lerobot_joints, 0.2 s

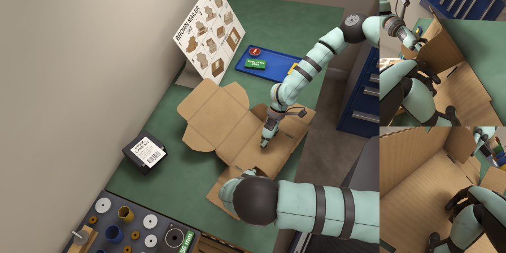R joints 74 37 -99 85 103 -34 -16, 445 -48 3, -2 -11 -99, 18 98 -12, 29, tips 13 11 90, 13 67 91, 6 37 62. L joints 94 44 -142 94 52 26 7, 436 160 18, 14 -8 -99, -5 99 -8, 28, tips 13 -11 90, 13 -67 92, 5 -37 62. Torso joints 335. Base. Camera 247 565 996, 41 -43 -81, -83 -54 -13
{"right_j1.pos": 73.7, "right_j2.pos": 37.1, "right_j3.pos": -98.7, "right_j4.pos": 84.6, "right_j5.pos": 103.5, "right_j6.pos": -33.6, "right_j7.pos": -15.9, "right_grip.pos": 35, "right_thumb_x.pos": 12.8, "right_thumb_y.pos": 10.9, "right_thumb_z.pos": 90.5, "right_index_x.pos": 13.1, "right_index_y.pos": 67.2, "right_index_z.pos": 90.8, "right_middle_x.pos": 5.6, "right_middle_y.pos": 36.8, "right_middle_z.pos": 61.8, "left_j1.pos": 94.0, "left_j2.pos": 44.4, "left_j3.pos": -141.6, "left_j4.pos": 93.7, "left_j5.pos": 51.6, "left_j6.pos": 25.7, "left_j7.pos": 7.1, "left_grip.pos": 35, "left_thumb_x.pos": 12.9, "left_thumb_y.pos": -11.0, "left_thumb_z.pos": 90.4, "left_index_x.pos": 13.2, "left_index_y.pos": -67.4, "left_index_z.pos": 91.6, "left_middle_x.pos": 5.3, "left_middle_y.pos": -36.6, "left_middle_z.pos": 62.3, "t1.pos": 335.4, "forward.pos": 0.0, "left.pos": 0.0, "turn_left.pos": 0.0}

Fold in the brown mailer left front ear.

{"right_j1.pos": 73.2, "right_j2.pos": 36.2, "right_j3.pos": -99.6, "right_j4.pos": 83.3, "right_j5.pos": 103.2, "right_j6.pos": -34.2, "right_j7.pos": -16.1, "right_grip.pos": 37, "right_thumb_x.pos": 12.7, "right_thumb_y.pos": 11.0, "right_thumb_z.pos": 90.5, "right_index_x.pos": 13.1, "right_index_y.pos": 69.9, "right_index_z.pos": 95.7, "right_middle_x.pos": 5.6, "right_middle_y.pos": 36.9, "right_middle_z.pos": 61.6, "left_j1.pos": 97.4, "left_j2.pos": 35.9, "left_j3.pos": -145.3, "left_j4.pos": 89.5, "left_j5.pos": 42.6, "left_j6.pos": 30.2, "left_j7.pos": 26.5, "left_grip.pos": 35, "left_thumb_x.pos": 12.3, "left_thumb_y.pos": -10.5, "left_thumb_z.pos": 90.3, "left_index_x.pos": 12.5, "left_index_y.pos": -68.1, "left_index_z.pos": 91.4, "left_middle_x.pos": 5.3, "left_middle_y.pos": -36.6, "left_middle_z.pos": 62.3, "t1.pos": 336.2, "forward.pos": 0.0, "left.pos": -0.1, "turn_left.pos": 0.0}
